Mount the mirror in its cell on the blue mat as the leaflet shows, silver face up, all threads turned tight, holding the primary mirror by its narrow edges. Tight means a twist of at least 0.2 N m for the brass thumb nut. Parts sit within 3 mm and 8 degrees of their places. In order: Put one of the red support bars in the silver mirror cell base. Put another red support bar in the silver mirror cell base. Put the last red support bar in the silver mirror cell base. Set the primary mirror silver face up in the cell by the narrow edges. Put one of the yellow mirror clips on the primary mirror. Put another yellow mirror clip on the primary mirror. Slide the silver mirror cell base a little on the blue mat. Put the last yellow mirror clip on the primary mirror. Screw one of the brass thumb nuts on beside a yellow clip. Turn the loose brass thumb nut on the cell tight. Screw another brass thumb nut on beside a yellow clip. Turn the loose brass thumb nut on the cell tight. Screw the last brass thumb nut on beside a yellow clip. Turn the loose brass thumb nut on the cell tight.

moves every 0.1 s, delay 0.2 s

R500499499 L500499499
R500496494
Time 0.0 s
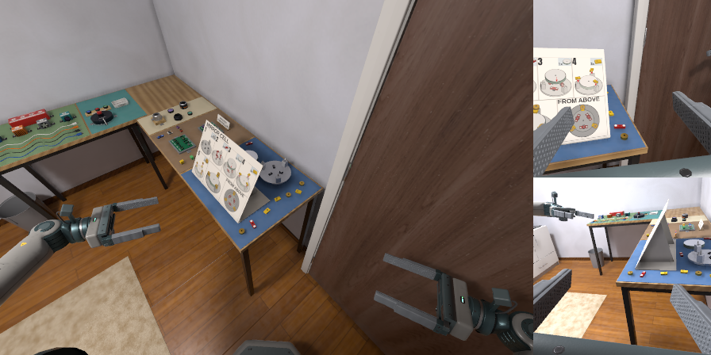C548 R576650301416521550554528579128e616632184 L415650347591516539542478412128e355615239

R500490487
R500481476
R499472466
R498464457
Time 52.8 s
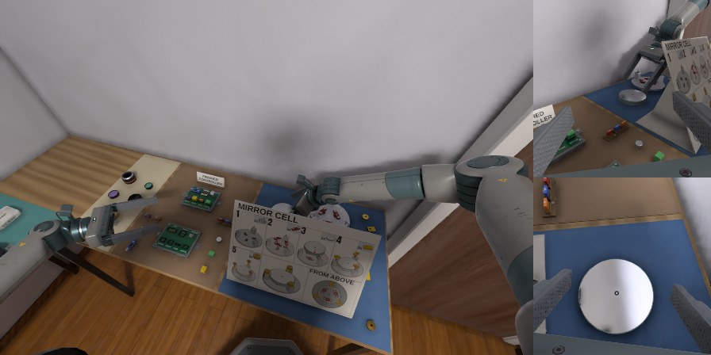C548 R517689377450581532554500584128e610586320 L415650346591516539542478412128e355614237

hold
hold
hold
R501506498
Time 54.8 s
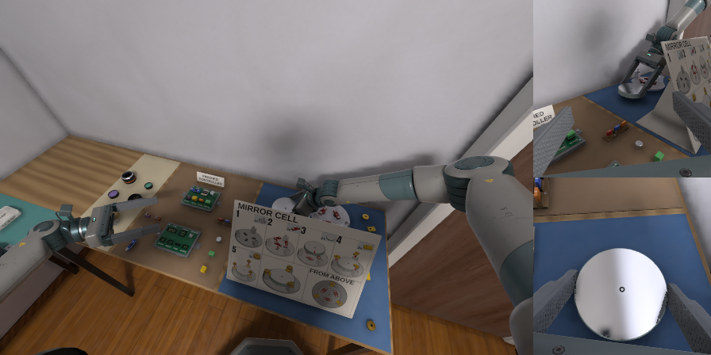C548 R520690382450580532555500584113e609582322 L415649346591516539542478412128e355614237

R528476514501534501500e525533472
R525477510502540501500e514538475
R523477509502544501500e503535482
R520478508502545501500e491531490
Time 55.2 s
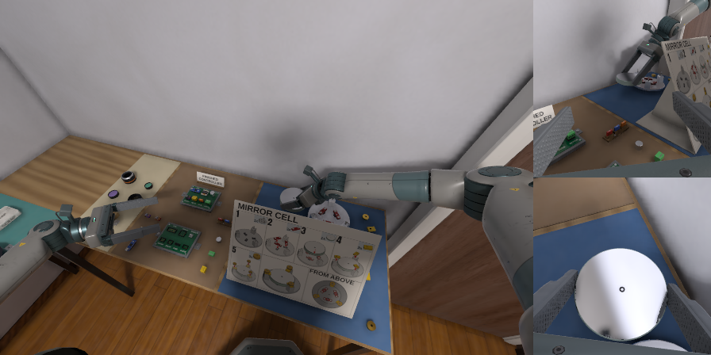C548 R530681388467581549583500556113e617590314 L415649346591516539542478412128e355614237

R519479507501546501500e481526498
R518481505501546500500e474522504
R518482503501546500500e468519509
R519484500501545500500e464517511
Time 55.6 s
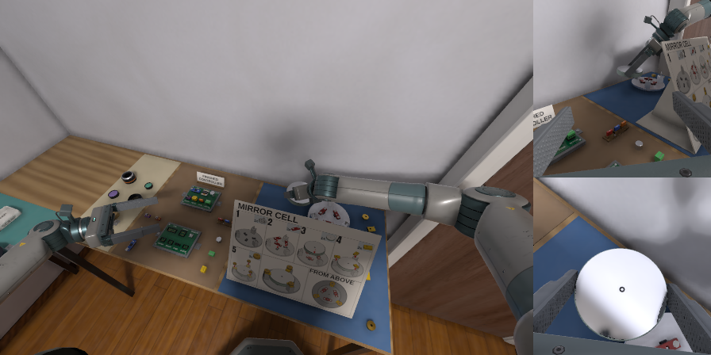C548 R536676391492580559599500514113e614599312 L415650346591516539542478412128e355614237

R520484499501545500500e461514512
R521487497501545500500e460508515
R521490495500545500500e460495521
R522493492500545500500e462482526
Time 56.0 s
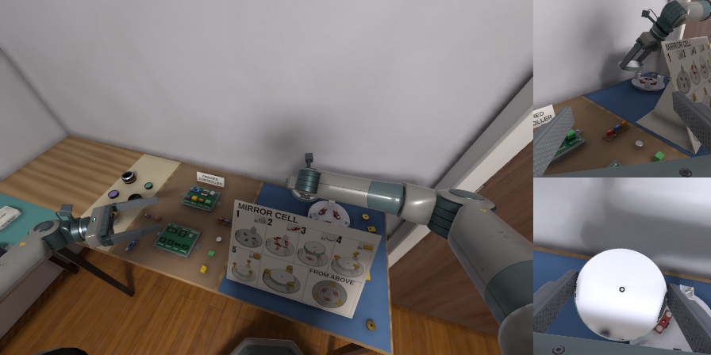C548 R542671391522580556593500463113e602603315 L415650346591516539542478412128e355614237

R523494490500545500500e464474528
R525499486500546499500e466473525
R526502483500545499500e468475522
R528509478501541499500e477482515
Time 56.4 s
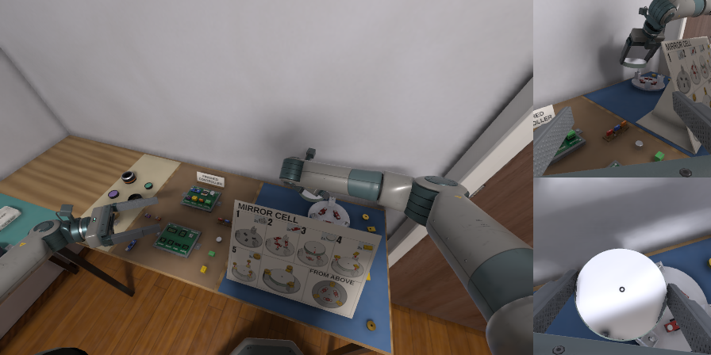C548 R550670389546580538563500422113e592597323 L415650346591516539542478412128e355614237

R530515472501534499500e491494505
R532522467501523500500
R533526465500512500500
R528527471
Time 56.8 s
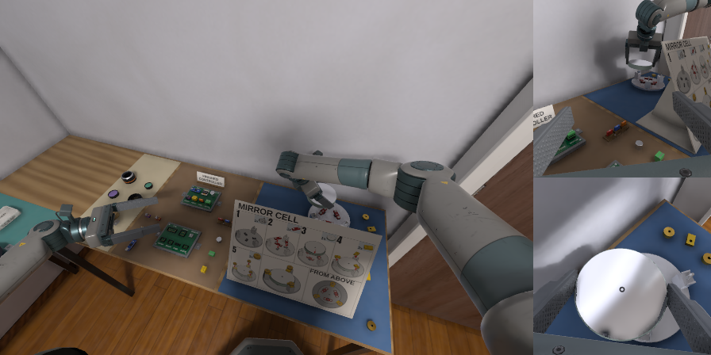C548 R559675381558580516526500404113e588594326 L415649346591516539542478412128e355614237

R519525479
R510517488
hold
hold
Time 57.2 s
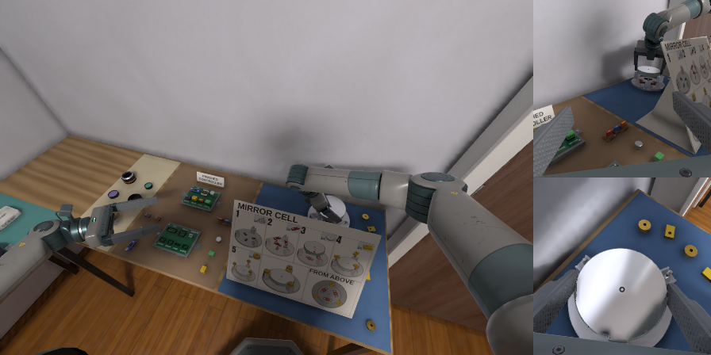C548 R566684373559580514522500403113e594598322 L415649346591516539542478412128e355614237

hold
hold
R501499499
R501501499
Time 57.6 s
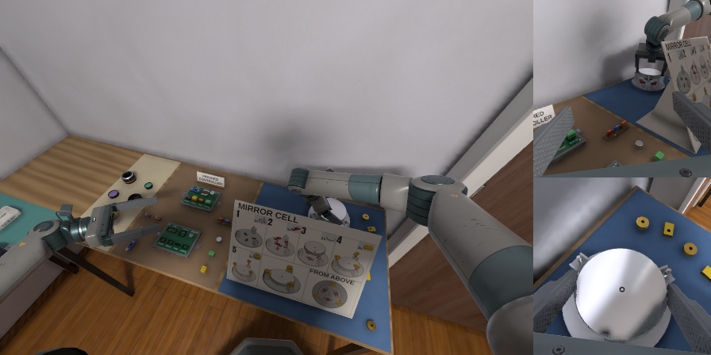C548 R567685373559580514523500403113e594599321 L415649346591516539542478412128e355614237

R501503499
R501505499
R501506499
R501506499
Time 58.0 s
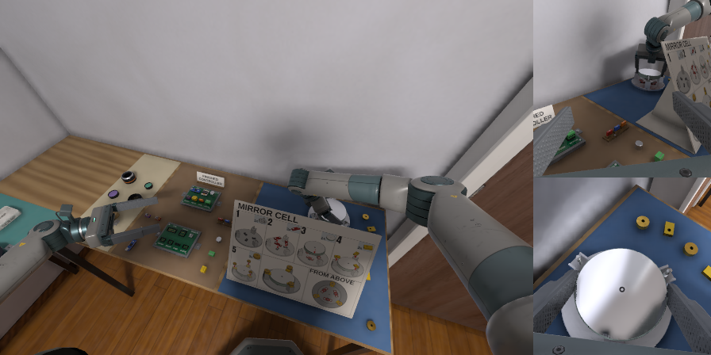C548 R567686373559580514523500403113e594599321 L415649346591516539542478412128e355614237

R501506499
R501506499
R500506499
R500505499
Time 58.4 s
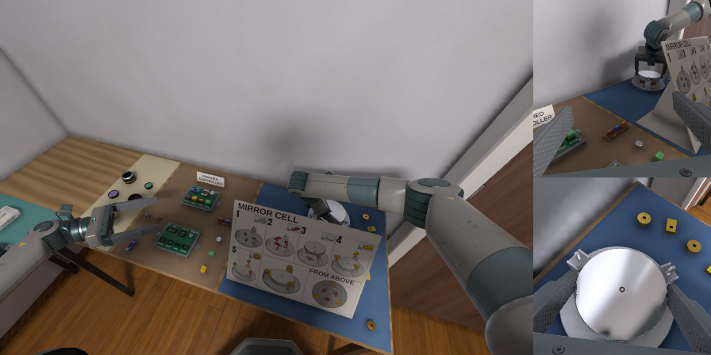C548 R567689373559580514523500403113e593601321 L415649346591516539542478412128e355614237

R500504499
R501502499
R501501498
hold
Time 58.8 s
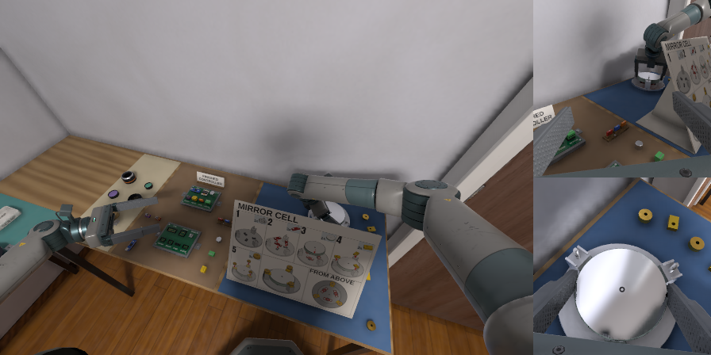C548 R567691373559580514523500403113e592602320 L415649346591516539542478412128e355614237

hold
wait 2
R501499499500500500511
hold
hold
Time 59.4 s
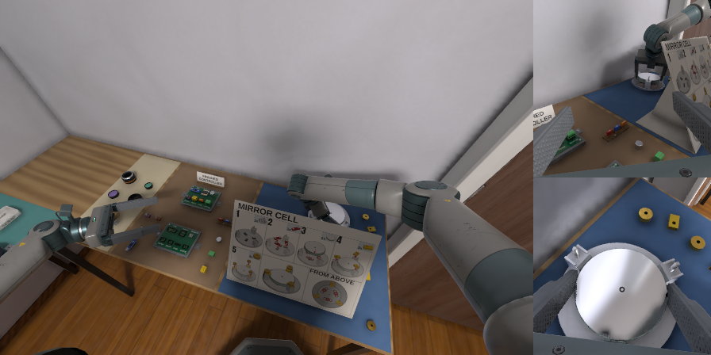C548 R567691373559580514523500403113e592602320 L415649346591516539542478412128e355614237

hold
R500499499
R500492499
R502483498
R510473496500501501500
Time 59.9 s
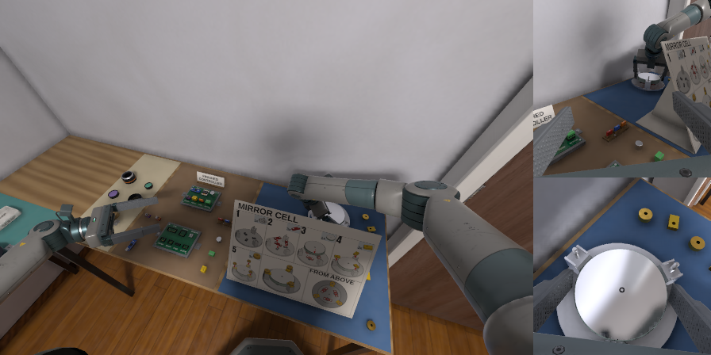C548 R567691373559580514523500403124e592602320 L415649346591516539542478412128e355614237

R521470493500502501500
R538475489500503502500
R552484484499504503477
R561494481499505504500
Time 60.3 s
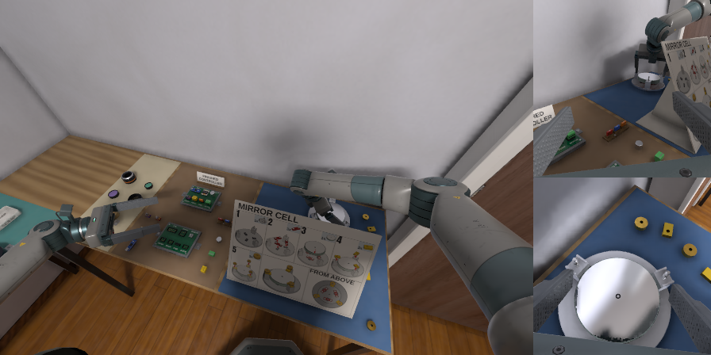C548 R571683372558580513522500402124e600597320 L415649346591516539542478412128e355614237

R564501480499506505460e553489474
R564508480499506505460e549491472
R562514481499505504460e544493471
R553523483499504504473
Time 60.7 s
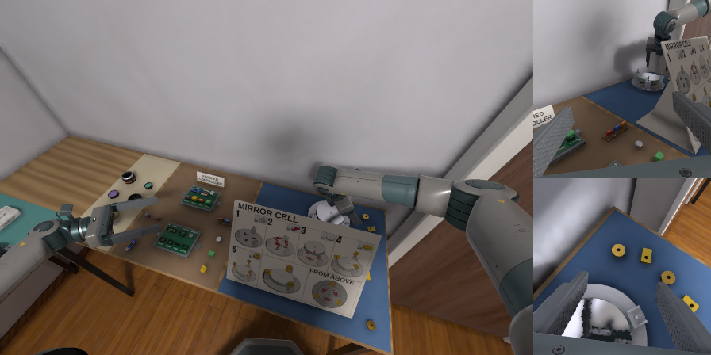C548 R589682367555583509516500401069e618594312 L415649346591516539542478412128e355614238

R541531486500504503500
R525532491500503502500
R512528496
R504518498
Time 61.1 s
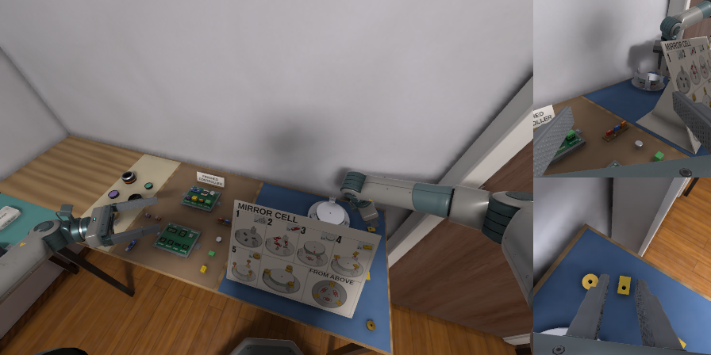C548 R606689362552585506511500401034e626595305 L415650346591516539542478412128e355614238

R500509499
hold
hold
hold
